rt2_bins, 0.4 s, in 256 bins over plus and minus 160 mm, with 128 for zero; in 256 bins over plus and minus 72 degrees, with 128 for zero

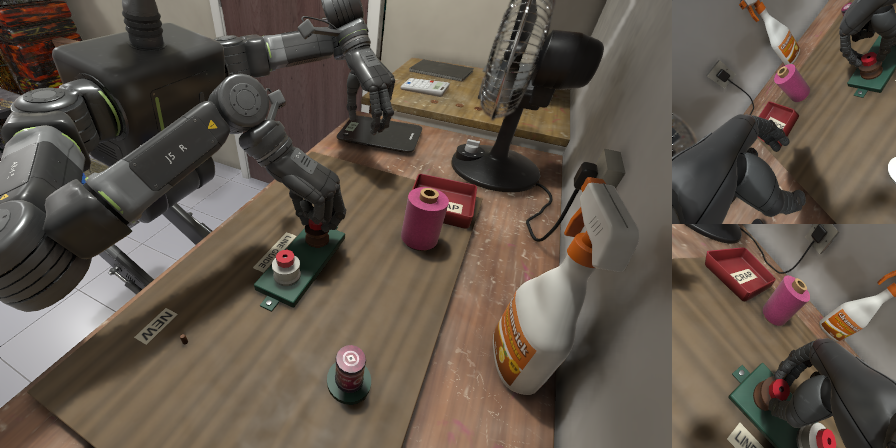R 508 -112 76, 0 0 -100, 97 26 0, 22, tips 15 29 125, 24 67 126, 6 65 126, -10 40 66, -21 39 59. L 479 150 147, 0 0 -100, -90 43 0, 62, tips 15 -9 124, 24 -85 126, 6 -85 125, -10 -40 66, -21 -39 59. Base. Camera 742 -508 459, -34 68 -65, 89 46 2

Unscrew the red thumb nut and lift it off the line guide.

0 128 128 128 128 128 157 240 129 135 125 127 123 127 128 126 127 128 128 125 128 128 126 128 128 128 128 128 128 91 128 128 128 128 128 128 128 128 128 128 128 128 128 128 128 128 128 128
